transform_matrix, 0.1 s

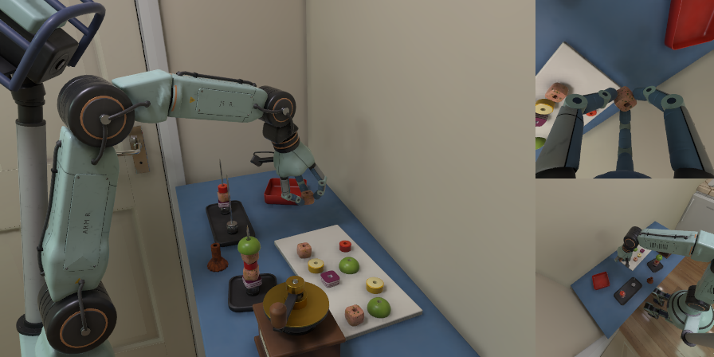R 511 28 104, 34 3 -94, 93 17 34, 28, tips 0 -21 147, 19 11 147, -20 12 147. Base. Camera -15 -738 605, 43 79 -44, 86 -51 -5
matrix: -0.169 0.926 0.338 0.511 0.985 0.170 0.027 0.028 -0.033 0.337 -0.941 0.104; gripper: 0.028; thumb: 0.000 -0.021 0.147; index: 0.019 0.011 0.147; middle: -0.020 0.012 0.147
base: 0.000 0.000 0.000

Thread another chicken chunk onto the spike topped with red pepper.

matrix: -0.200 0.919 0.339 0.479 0.980 0.196 0.046 0.074 -0.024 0.341 -0.940 0.134; gripper: 0.013; thumb: 0.000 -0.016 0.145; index: 0.014 0.008 0.144; middle: -0.013 0.007 0.144
